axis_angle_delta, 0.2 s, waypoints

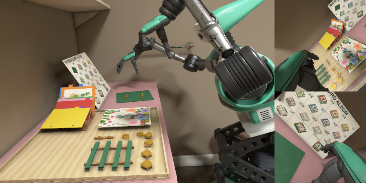R 686 -353 130, 12 -8 -99, 95 30 9, 96, tips 15 -12 123, 21 106 124, 4 106 125, -13 107 122, -28 104 102. L 419 268 295, 0 0 -100, -100 0 0, 72, tips 15 12 123, 16 -106 124, 6 -44 74, -10 -40 66, -21 -39 59. Base. Camera 287 1041 385, 23 -94 -26, -97 -22 -7

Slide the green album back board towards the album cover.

right position: -1.5 -1.2 -1.5; rotation: 0.43 0.85 -0.29 6.8; thumb: 0.0 0.0 0.0; index: 0.0 0.0 0.0; middle: 0.0 0.0 0.0; ring: 0.0 0.0 0.0; little: 0.0 0.0 0.0
left position: 0.0 0.0 0.0; thumb: 0.0 0.0 0.0; index: 0.0 0.0 0.0; middle: 0.0 0.0 0.0; ring: 0.0 0.0 0.0; little: -0.1 0.0 0.1
base: 0.0 0.0 0.0
